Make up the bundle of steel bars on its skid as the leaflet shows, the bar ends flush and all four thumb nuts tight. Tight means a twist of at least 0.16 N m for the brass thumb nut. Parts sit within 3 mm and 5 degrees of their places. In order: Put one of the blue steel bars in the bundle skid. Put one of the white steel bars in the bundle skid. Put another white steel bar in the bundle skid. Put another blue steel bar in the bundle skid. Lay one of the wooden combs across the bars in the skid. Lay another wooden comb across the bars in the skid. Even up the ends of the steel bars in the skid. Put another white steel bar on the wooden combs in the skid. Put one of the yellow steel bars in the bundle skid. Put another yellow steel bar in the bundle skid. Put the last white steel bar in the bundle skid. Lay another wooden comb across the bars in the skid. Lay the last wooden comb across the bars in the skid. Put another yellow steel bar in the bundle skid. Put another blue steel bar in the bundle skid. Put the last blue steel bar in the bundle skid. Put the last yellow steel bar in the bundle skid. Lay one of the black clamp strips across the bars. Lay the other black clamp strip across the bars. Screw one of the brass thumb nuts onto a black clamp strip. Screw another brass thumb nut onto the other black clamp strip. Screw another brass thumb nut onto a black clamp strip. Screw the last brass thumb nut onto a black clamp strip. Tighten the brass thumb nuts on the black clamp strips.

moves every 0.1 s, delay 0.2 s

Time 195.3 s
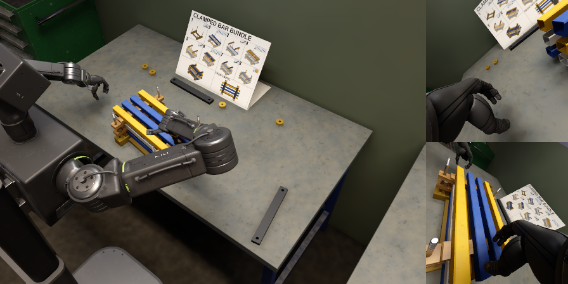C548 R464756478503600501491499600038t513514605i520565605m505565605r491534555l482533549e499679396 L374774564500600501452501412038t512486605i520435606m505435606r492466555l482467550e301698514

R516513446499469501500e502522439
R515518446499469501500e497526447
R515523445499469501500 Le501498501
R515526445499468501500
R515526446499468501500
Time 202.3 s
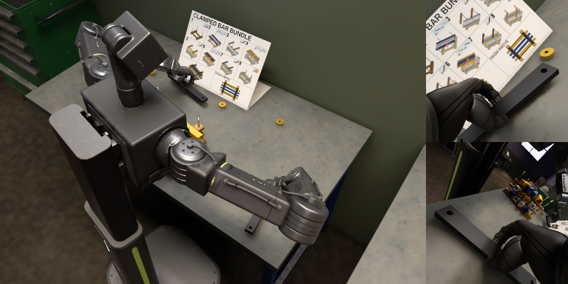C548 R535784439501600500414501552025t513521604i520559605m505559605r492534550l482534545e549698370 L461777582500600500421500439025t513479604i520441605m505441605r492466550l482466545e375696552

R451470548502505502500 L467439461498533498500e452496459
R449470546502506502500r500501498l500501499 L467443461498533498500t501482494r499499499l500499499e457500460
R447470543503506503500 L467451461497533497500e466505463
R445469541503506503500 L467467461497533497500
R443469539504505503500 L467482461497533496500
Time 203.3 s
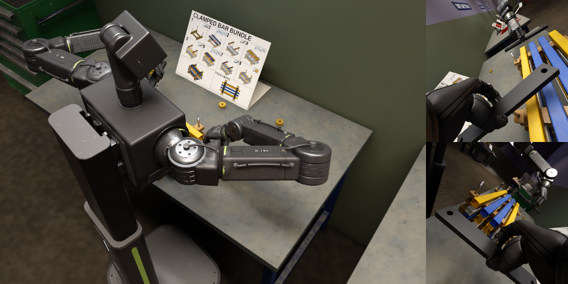C548 R492760476495600505424493564025t513521604i520559605m505559605r492535547l482535543e557693406 L433746552506600495404507526025t512479604i520441605m505441605r491465547l482465543e346696524

R444477521506505506500 L470504466497528493500e492489485
R454484516505504506500 L476504472498523494500e495483491
R465491512504503505500 L482505479498517495500e497484495
R480496506503502503500 L490504487499510497500e499491498
R491498502 L495501493499505499500e500494501
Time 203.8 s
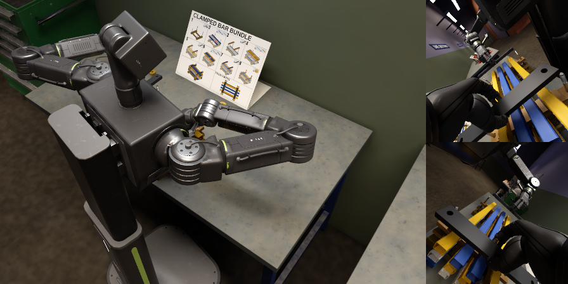C548 R466749488488599512430483569025t513521604i520559605m505559605r492536547l482535543e552703431 L419748536513598488426518565025t512479604i520441605m505441605r491465547l482465543e341694514

Le501496502
L500499498
hold
hold
hold
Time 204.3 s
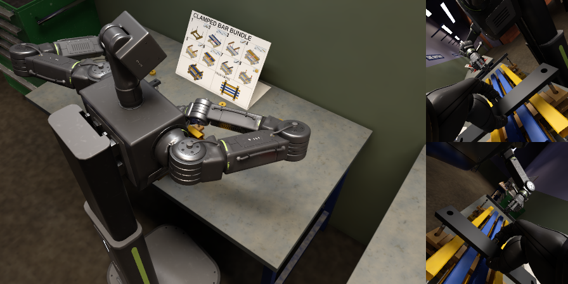C548 R462748489486598514431480570025t513521604i520559605m505559605r492536547l482535543e551705432 L418749534514598486431520570025t512479604i520441605m505441605r491465547l482465543e341692515

hold
R501500498
hold
hold
hold
R500499498500500502500 L500500500498500499500
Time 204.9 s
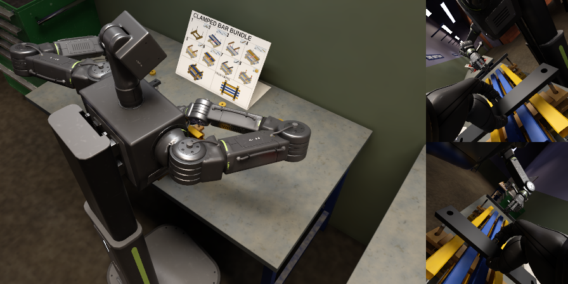C548 R462749489486598514431480570025t513521604i520559605m505559605r492536547l482535543e551705432 L418749534514598486431520570025t512479604i520441605m505441605r491465547l482465543e341692515

R501500497501500503500 L500501501497500498500e502498505
R502503497501500503500 L500503501497500498500e502496506
R501506498 L500505499e502494505
R500506499 L500505498e502495504
R498504500 L501503497
R497501501 L502501496
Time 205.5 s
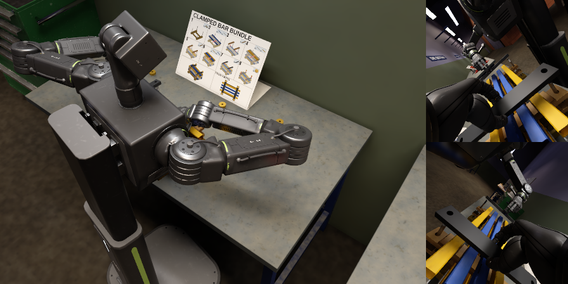C548 R462750489483597515432477569025t513521604i520559605m505559605r492536547l482535543e551707430 L418750534516597482431524569025t512479604i520441605m505441605r491465547l482465543e342691517

R496500502 L504500495
R496501502498500498500 L504501495502500502500
R497501502496500496500 L503501496504500504500
R498501500492500492500 L501501497508500508500
R499501500490500489500 L501501498511500510500
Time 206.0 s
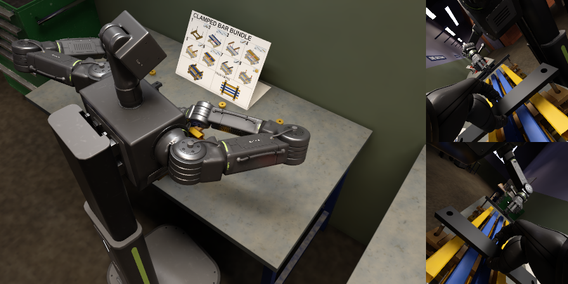C548 R461751490484598514431479570025t512521604i520558605m505558605r492536547l482535543e550707433 L419751533515598483431522569025t512479604i520442605m505441605r491465547l482465543e342690517

R499501499490500490500 L501501498510500509500t503481495r500499500
R500501499493500493500 L500501498507500507500
hold
hold
hold
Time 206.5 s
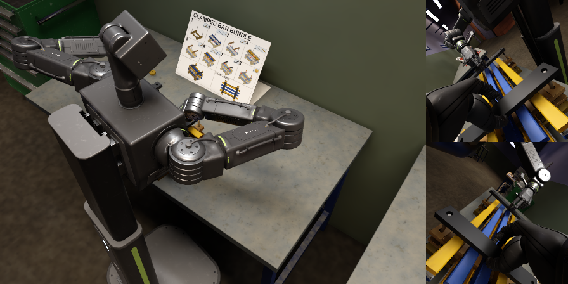C548 R461752490496600501430497571025t512521605i520558605m505558605r492536547l482535543e547700441 L419752533503600496430505571025t513479604i520441605m505441605r491464547l482465543e343688518

R500508499 L499507498
R500515499500500499500 L499514498501500500500
R499519498 L499518497
R499517498t502514496i499493498m500494498 L499516497t501486496i499507498m499507498
R499511499t501505499i500498499m500498499 L499510497t500495499i500502499m500502499
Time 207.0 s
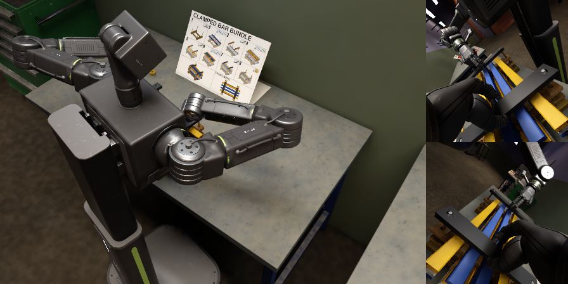C548 R461755490497600501430498571025t512521605i520558605m505559605r492536547l482535543e547703442 L419756533502600497430504571025t513479604i520441605m505441605r491464547l482465543e343688519

Rt500499500i500501500m500501500 Lt500501500i500499500m500499500
Rt500499500i500501500m500501500 Li500499500
Rt500498500i500502500m500502500 L500500498t501501500i500498500m500498500
Rt500498500i500503500m500502500 Lt501502500i500497500m500497500
R500498499t500498500i500503500m500503500 L500497499t501503500i500497500m500497500
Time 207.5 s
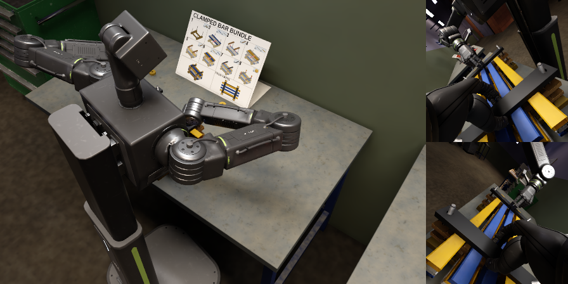C548 R461759490498600500430498571029t512519605i520560605m505560605r492536547l482535543e546705442 L418759533502600497429503571029t512481604i520440605m505440605r491464547l482464543e344688520

R502488500500501500500t500493500i500505500m500506500r500499503l500499503 L500486500t501507500i500495500m500494500r500502502l500502502
R507478502500503500500t500494500m500504500l500499502 L500475502500498500500t500506500m500496500r500502503l500501502
R519473507500507500500t500496500m500503500r500499506l501498505 L499471511500494500500r500502506l501502504
R532474514500513500500r500500504l500499503 L498476521500489500500
R547478521500519500500r500500502l500500503e514479477 L496487537500481501500l500500501e498504499
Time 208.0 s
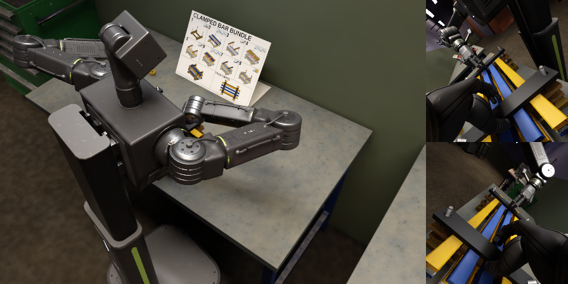C548 R463755491498600500431498573041t512512605i520566605m505566605r492535549l482534545e548701441 L418754533502600497429503570041t513487604i520434605m505433605r492466549l481466545e343687517

R558484526500524499500r500500502l500500501 L495499550500475501500r500500502l500500501
R564494529499526499500l500500501 L494511559501471501500r500500502l500500501
R566505530499527499500l500500501 L494518563501469501500
R565516529500527499500r500500501 L494522564501468501500l500500501
R564523528500526499500r500499501l501499501e503513488 L493523564501468501500l500500501
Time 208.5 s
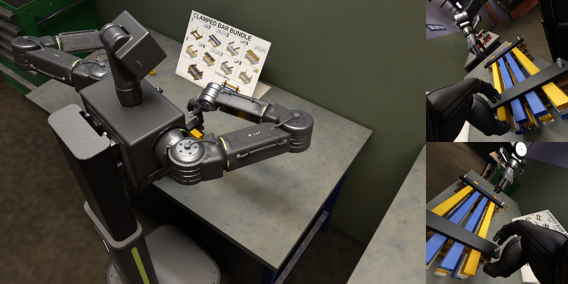C548 R485748501498600500457499590042t512512605i520566605m505567605r492535554l482533549e553696430 L417752553502600497410503543042t513488604i520434605m505433605r492467555l482467548e344689520

R563527528500526499500r500499501e501513494 L493523564502467501500l500500501
R564529528500526499500 L493523564502467502500l500500501
R563529528500526499500 L493523565502467502500
R563529528500526498500 L493523565502468501500l501500501
R562529528500526498500 L493523564502468501500
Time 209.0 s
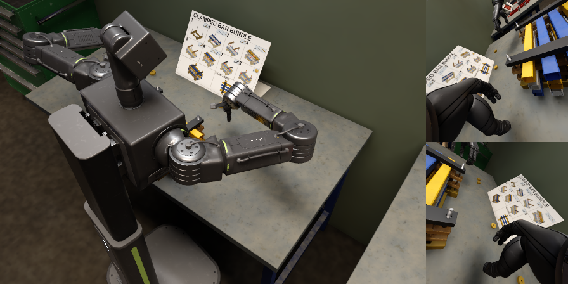C548 R513758514498600500495500600042t512512605i520566605m505567605r492534555l482533550e553702427 L414762581501600497400501496042t513488604i520434605m505433605r492466555l482467549e350691530

R563529528501526498500e491516516 L493523564502468501500
R562529528501526499500e488515521 L493523564502467501500
R562529527501525498500e485515526 L494523564502467501500
R559527526501524498500 L494522562502469502500
R554525524501522498500 L494521557502471502500
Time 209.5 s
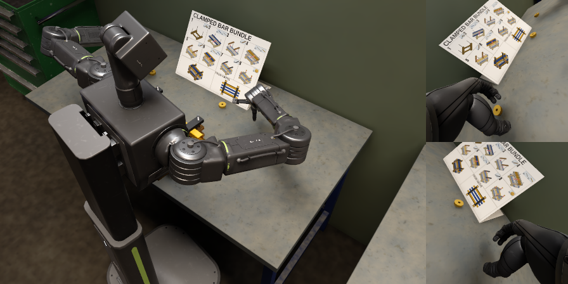C548 R541771527499600499534501594042t512512605i520566605m505567605r492534555l482533550e549709434 L412772610501600498414500450042t513488604i520434605m505433605r492466555l482467550e363694544

R543520519501519498500 L495516546502477501500
R531515513501514498500 L496512534502482501500
R517508507501508499500 L498506519
L499503507502495501500
R501501500500501499500 L500500501
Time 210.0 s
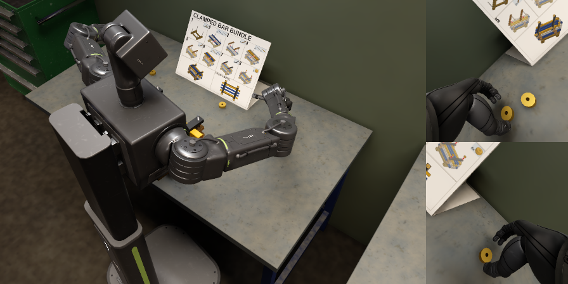C548 R561780536499600500559500581042t512512605i520566605m505567605r492534555l482533550e542714445 L410780632501600499437499422042t513488604i520434605m505433605r492466555l482467550e378700553

hold
hold
R500508498 L500508498500500501500
R500517497 L501516498
R499523497 L501522498
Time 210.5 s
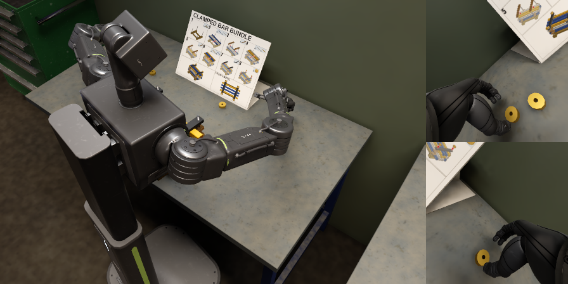C548 R563781537500600500561500580042t512512605i520566605m505567605r492534555l482533550e541715446 L410781633500600500439500421042t513488604i520434605m505433605r492466555l482467550e379700553

R499524498 L500523499
R499519498 L500519498
R500514498t500503500i500497500m500498500 L500513498t500497500i500503500m500503500
R500507498t500509500i500492500m500492500 L500506498t500491500i500508500m500508500
R499504498t500512500i500488500m500488500 L500502498t500488500i500512500m500512500e502508499
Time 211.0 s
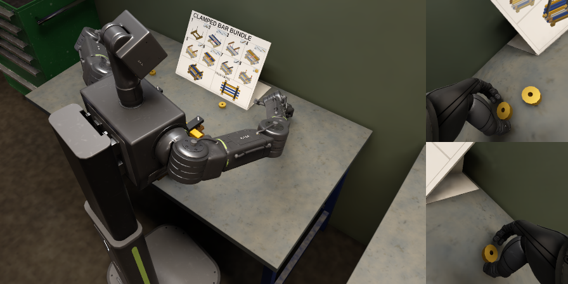C548 R563790536500600500561500580042t512512605i520566605m505567605r492534555l482533550e538720447 L410790633500600500439499421042t513488604i520434605m505433605r492466555l482467550e383706554

Rt500502500i500499500m500499500 Lt500497500i500501500m500501500
Rt501508498i500497499m500498499r500500499l500500499 Lt501492498i500503499m500503498r500500499l500500499
Rt502515496i499494498m500495498r500500497l500500498 Lt501485496i499507498m500506497r500500497l500500498
R500498498t502519494i499491498m500491497 L501498498t501482495i499510498m500508497
R498490491500497500500t501517495i499491498r500500498l501500498e511492491 L506490492t501484496l501500498
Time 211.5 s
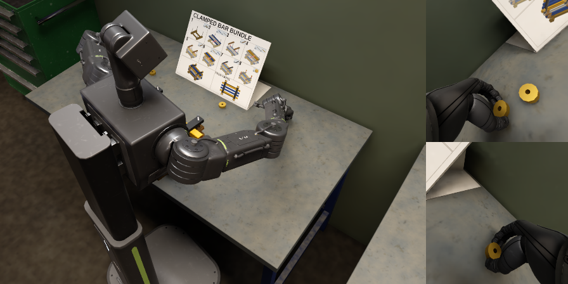C548 R562792536500600500561500580026t513521604i520559605m505560605r492534555l482533549e537721447 L410791633500600500439500421026t513479604i520441605m505441605r492466555l482467549e383708554

R495481481500492500500t501517495i499489497m500491497r500500498l501501498e523485477 L513482483500501500500t502486496m500507498r500500498l501500498
R490473464500485500500t501514496i499490498m500492498r500500498 L524474469501503500500t502488497i499508498m500506499r500500498
R486468450500479500500t502517495m500491497r500500498l500500498 L534471457500504500500t502486496i499509497m500507498r500500498l500500498
R483465440500475500500i498490498r500500498l500500498 L542471448500505500500t502484496i499510498m500508498r500500498l500500498
R481464437500473501500r500500498 L546472444500505499500t503483495r500500498
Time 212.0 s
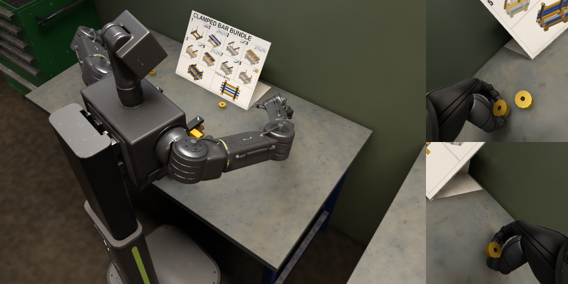C548 R560786529501600500551500586024t512522604i521558605m505559605r492534551l483533546e547715434 L415786627499600500438499422024t512479604i520441605m505442605r492467551l483467546e375699551

R481466439499474501500r500501498l500501498e521470438 L548474443500505499500i498510498r500499498l500499498
R483469444499475502500e514472446 L548474443500505499500i498510497
R486475455499480502500e508477457 L548475443500505500500
R490481466500485501500e504484469 L548475444500505500500
R494489480500491501500t503517495r499501499l500501499e502489483 L548476443499505500500r500499499l500499499
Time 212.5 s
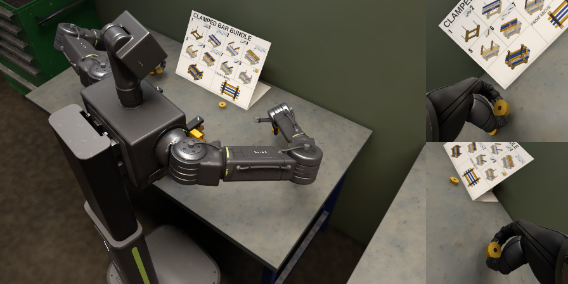C548 R553771504502600500516499599024t512522604i520558605m506559605r492534548l482534543e556703408 L435775603499600501432500427024t513479604i520442605m506443605r492466548l482466543e366695546

L548476443499505500500
L548476443499505500500
R499498499 L547476443499505500500
L547476443499505500500r499499499
L547476443500506500500
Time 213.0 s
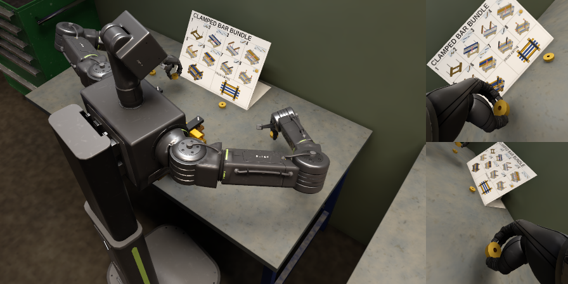C548 R551768497501600500506500600024t513522604i520558605m506558605r491535547l482535542e557701403 L456764579499600501427500432024t513479604i520442605m506443605r492465547l482465543e370694549

L547476443500506500500
L547476444500505500500e548496523
L544477446499505499500
L540478451500504500500
L532482460500504500500e548492512
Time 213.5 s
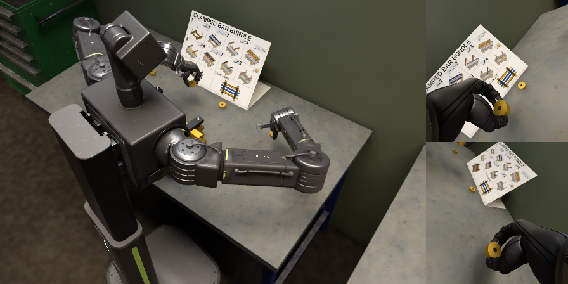C548 R551768497500600500506500600024t513522604i520558605m506558605r491535547l482535542e557701403 L476754554499600501422500437024t513479604i520442605m506443605r491464547l482465542e388694558

L524487470
L514492482
L505496491499501499500
hold
hold
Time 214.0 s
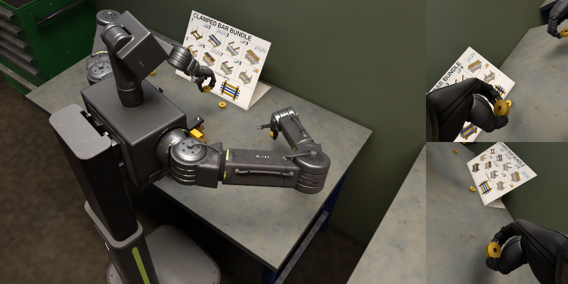C548 R551768497500600500506500600024t513522604i520558605m506558605r491535547l482535542e557701403 L488748540499600501419500441024t513479604i520442605m506443605r491464547l482465542e403692561

hold
hold
hold
hold
L499500500
hold
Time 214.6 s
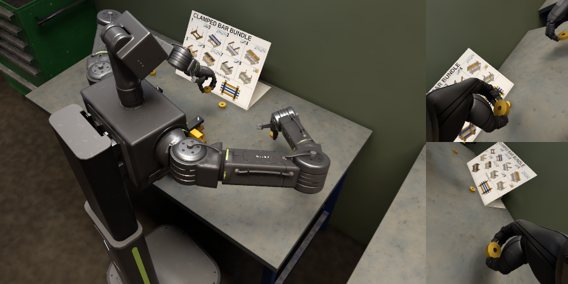C548 R551768497500600500506500600024t513522604i520558605m506558605r491535547l482535542e557701403 L488748540500600500419500441024t513479604i520442605m506443605r491464547l482465542e402692561

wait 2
B500501500
B497507504
B492518511
L496499501500500500500 B487530518
B482541524
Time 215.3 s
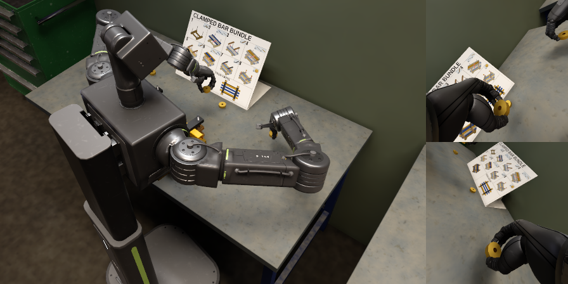C548 R548768500500600501504499600024t513522604i520558605m506558605r491535547l482535542e554701406 L485748542499600500420500440024t513479604i520442605m506443605r491464547l482465542e397692562

B478549530
B476554533
B475556534
B476555533
B478551530
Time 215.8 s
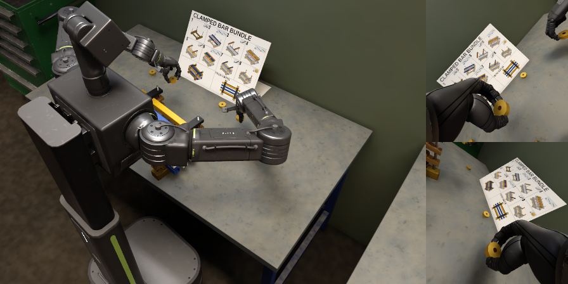C548 R512768525500600500493500600024t513522604i520558605m506558605r491535547l482535542e530701431 L444748559500600500427500432024t513479604i520442605m506443605r491464547l482465542e357692569

L501499498 B481543526
B485533520
B490522513
hold
hold
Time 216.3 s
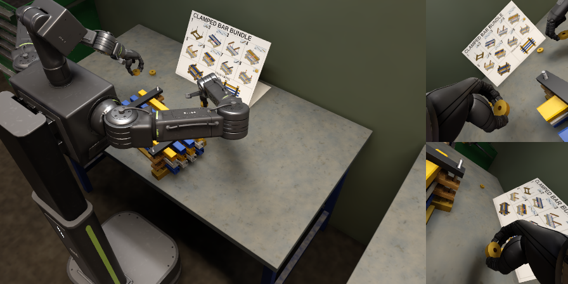C548 R482768541501600500485500599024t513522604i520558605m506558605r491535547l482535542e509701449 L412748569500600500433500426024t513479604i520442605m506443605r491464547l482465542e325692571

hold
hold
hold
hold
hold
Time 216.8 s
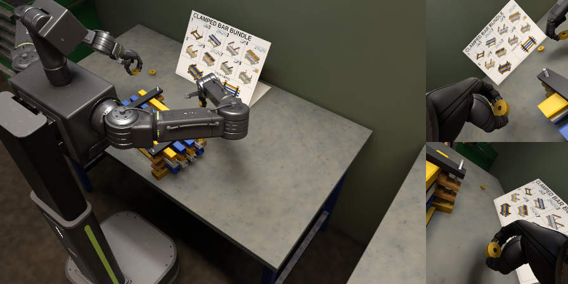C548 R483768541500600500484500599024t513522604i520558605m506558605r491535547l482535542e509701450 L413748569499600500433500425024t513479604i520442605m506443605r491464547l482465542e324692571

hold
hold
R499493490501496500500 L508498492501501499500
R498485480501492501500 L518498485502502498500
R498475467502487501500 L531497474504503496500e541501511
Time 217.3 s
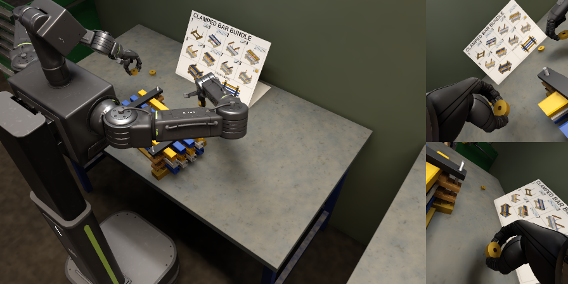C548 R483767540500600501483500599024t513522604i520558605m506558605r491535547l482535542e509700449 L413748569500600500433500426024t513479604i520442605m506443605r491464547l482465542e325692571

R499468457503482503500 L541496466506503495500
R499463449506479504500 L545497463507504493500
R498462446508477505500t501517495i499490497r500501500 L544498464508504491500e566475505
R497467450509479505500 L535500470507503492500e561468500
R497475456508481505500 L524501479507502493500e550470496
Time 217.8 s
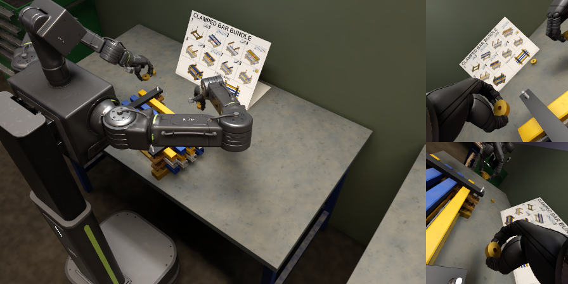C548 R482754522496600507459492591024t513522604i520558605m506558605r491535547l482535542e510695428 L430748556508599508430511430024t513479604i520442605m506443605r491464547l482465542e347691576

R498486465507485504500 L513502488e528488497
R498494474506489504500 Le513496498
R498498485504493502500
R498499493
hold
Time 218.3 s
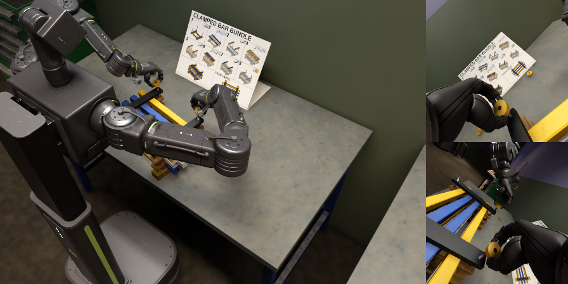C548 R482748508489598516442480579024t512522604i521558605m506558605r492536547l482535542e507695412 L437748550514598514430520432024t513479604i520442605m506443605r491464547l482465542e360684575

hold
R498499500499500501500
R498499500 Lt503483495m499508497
Rt503517495
hold
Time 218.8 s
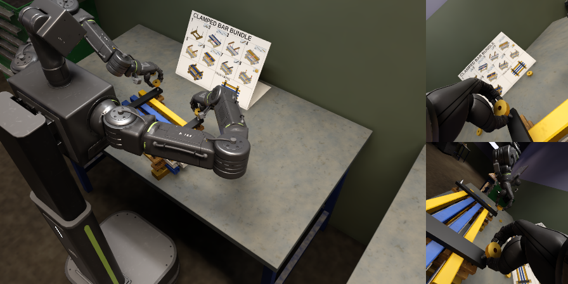C548 R481748508488598516441480578024t512522604i521558605m506558605r492536547l482535542e507695412 L437748550514598514430520432024t513479604i520442605m505443605r491464547l482465542e360684575

hold
L498499500
R498499500 L497499500
hold
hold
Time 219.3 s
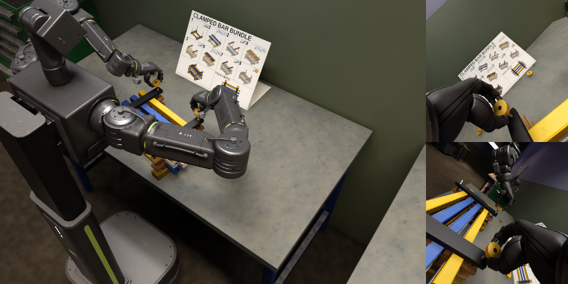C548 R481748508487598516441480578024t512522604i521558605m506558605r492536547l482535542e507695412 L437748551514598514430520432024t514479604i520442605m505444605r491464547l482465542e359684575

R498499500
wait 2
R499500499502500500500 L498500500501501499500e499499500
R500502499503500500500 L497501500502501498500e500495500
R500505499 L497504499e502495500
R499506499 L497506499e504497499
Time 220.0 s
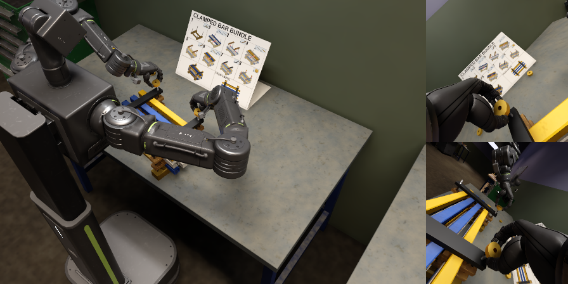C548 R481749508487598517441479578024t512522604i521558605m506558605r492536547l482535542e507695411 L437748551515598515429521432024t514479604i520442605m505444605r491464547l482465542e359683575

R498505500 L499505500t501483495m500506497e504498499
R498503501 L500503501e502498500
R497501502499500499500 L502501502499500501500e502496500
R495500503497500498500 L502501503497500503500
R495501504493500494500t504517495m499492498 L502501504493500507500
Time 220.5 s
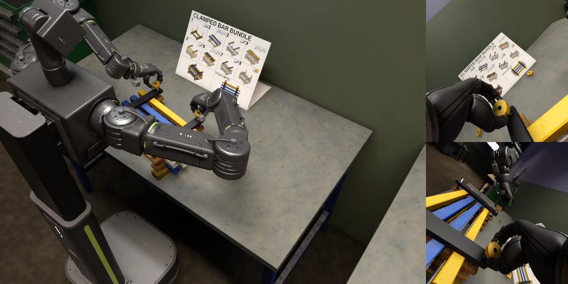C548 R481751508488598518441478578024t512522604i521558605m506558604r492536547l482535542e507696412 L437750551516598515429522433024t513479604i520442605m505444604r491464547l482465542e361682574

R496501504489500491500 L502502504490500510500
R497501503489500491500 L501501502490500510500
R498501501491501493500 L500500501492500507500
L499500500
R498499499498500498500t501518495m500494498
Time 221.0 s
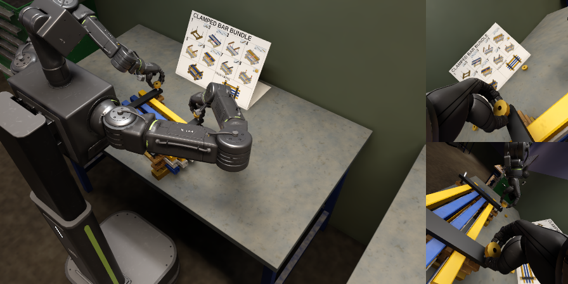C548 R480752509497600505440494580024t514521604i520558605m505557605r492536547l482535542e509694418 L438751552503600503428505431024t513479604i520442605m505444604r491464547l482465542e361679574

hold
L499499499500500500500
R499499500
hold
hold
